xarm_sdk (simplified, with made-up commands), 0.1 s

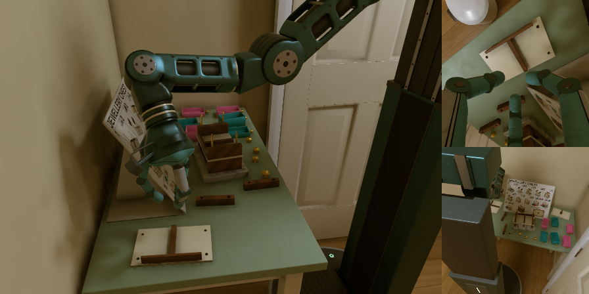R 578 116 939, 0 0 -100, 37 -93 0, 34, tips 0 -26 152, 22 13 152, -21 12 152. Base. Camera 592 627 1331, -19 -85 -49, -97 23 -1
arm.set_servo_cartesian([577.9, 115.9, 939.5, 179.8, 0.0, 21.5])
arm.set_gripper_position(194)
arm.move_thumb(0.0, -25.7, 152.3)
arm.move_index(21.7, 12.5, 152.4)
arm.move_middle(-21.5, 12.4, 151.9)
base.move(0.0, 0.0, 0.0)

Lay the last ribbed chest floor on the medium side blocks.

arm.set_servo_cartesian([577.9, 116.0, 919.4, 179.9, 0.0, 21.5])
arm.move_thumb(0.0, -24.9, 152.3)
arm.move_index(21.2, 12.2, 152.3)
arm.move_middle(-21.4, 12.8, 151.9)
